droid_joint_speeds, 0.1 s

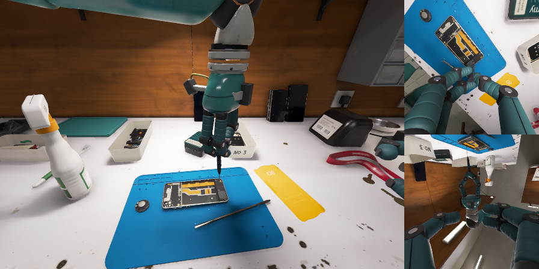R joints -15 49 3 120 -40 44 -5, 338 -222 932, 50 87 0, -87 50 -1, 33, tips 0 -26 130, 12 25 131, -12 24 131. L joints 93 25 -77 85 -97 85 42, 447 -42 876, 1 0 -100, 80 -60 0, 0, tips 0 9 145, 12 -7 147, -12 3 143. Torso joints 470. Base. Head -1 29. Camera 199 -1 1047, 88 -1 -48, -1 -100 0

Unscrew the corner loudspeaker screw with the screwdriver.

[0.00, 0.00, 0.00, 0.01, 0.00, -0.01, 0.00, 0.73, 0.000, 0.000, 0.000, 0.000, 0.000, 0.000, 0.000, 0.000, 0.000, 0.04, 0.05, -0.07, 0.10, 0.02, -0.06, -2.03, 1.00, 0.000, 0.000, 0.000, 0.000, 0.000, 0.000, 0.000, 0.000, 0.000, 0.000, 0.000, 0.000, 0.00, 0.00, 0.00]
